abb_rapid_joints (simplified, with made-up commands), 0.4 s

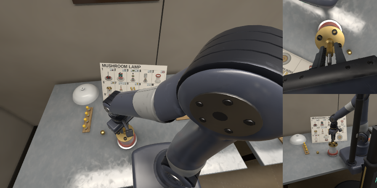R joints -47 12 120 0 48 6, 245 203 179, -1 0 -100, -66 76 0, 24. Torso joints 512. Base. Head -7 53. Camera 14 145 750, 60 -7 -80, -12 -99 0
MoveAbsJ [-47.4,11.9,120.1,0.3,48.3,6.3], v10, fine, tool0;
g_MoveTo 24.3;
Set_torso [512.1];
Set_base [0.0,0.0,0.0];
Set_head [-6.9,52.8];

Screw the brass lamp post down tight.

MoveAbsJ [-47.6,11.8,120.2,-0.1,48.2,-46.7], v10, fine, tool0;
Set_base [0.1,0.0,0.0];
